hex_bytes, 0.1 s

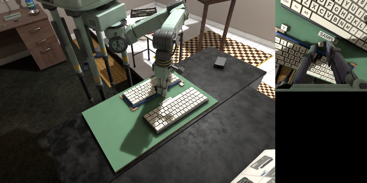R 66 568 594, 1 100 0, -49 1 -87, 28. Base. Camera 635, -7 69 72, 100 10 0

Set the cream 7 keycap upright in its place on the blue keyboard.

8008008007EE7F47F2C43800800800
